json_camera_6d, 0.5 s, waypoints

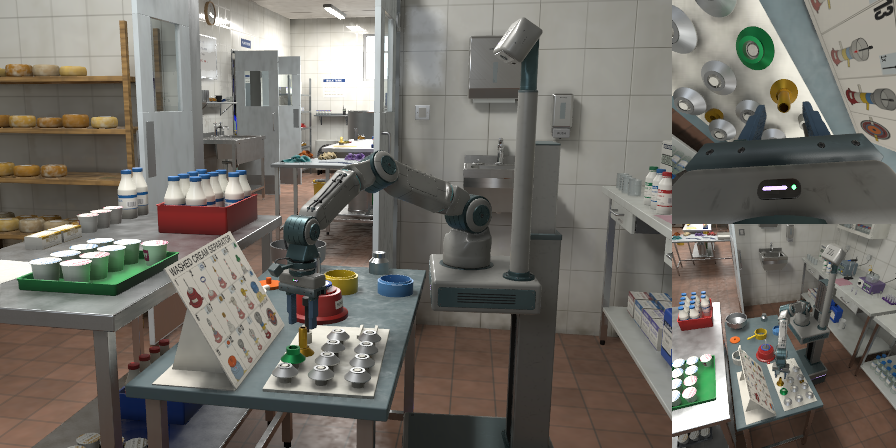R -81 235 1595, 0 98 18, -80 -11 59, 52. Base. Camera 609, 0 -98 -18
{"arm": {"position": [-0.081, 0.235, 1.595], "rotation": [-0.599, 0.144, -0.788, -0.801, -0.107, 0.590], "gripper": 0.052}, "base": [0.000, 0.000, 0.000]}

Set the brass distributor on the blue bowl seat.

{"arm": {"position": [-0.081, 0.270, 1.602], "rotation": [-0.599, 0.147, -0.787, -0.801, -0.107, 0.589], "gripper": 0.042}, "base": [0.000, 0.000, 0.000]}
